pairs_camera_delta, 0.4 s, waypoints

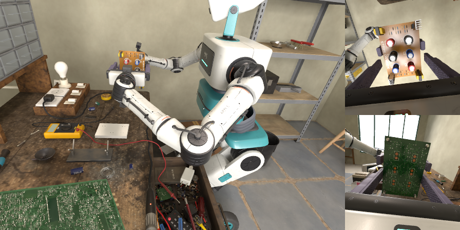R -181 -189 880, 6 52 -85, -99 -4 -10, 110. L -177 -212 850, -6 -52 85, -99 -4 -10, 128. Base. Camera 486, 9 -85 -51

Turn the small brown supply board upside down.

R: position x=+0 y=+6 z=+3 rotation rx=+6.7 ry=+0.2 rz=+0.8 grip=-10 | L: position x=+11 y=+62 z=-87 rotation rx=-5.0 ry=-0.4 rz=-0.6 grip=-40 | base forward=+0 left=+0 turn_left=+0.0
